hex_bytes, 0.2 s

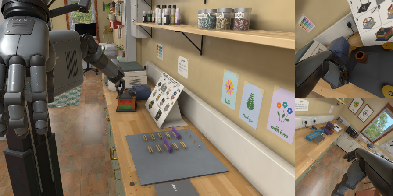R -160 130 333, -1 100 0, 19 1 -98, 96, tips 17 -13 122, 29 106 123, 6 107 125, -18 107 121. L -209 538 1739, -1 100 0, -68 -1 -73, 15, tips 16 -28 124, 24 -58 124, 6 -61 124, -14 -43 56. Base. Camera 660, 0 32 95, 100 0 0

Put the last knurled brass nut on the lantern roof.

80080080080080080000080080080080080080080080080080080080080A8088018007F1A5CFFF800800800800800800800800800800800800800800800
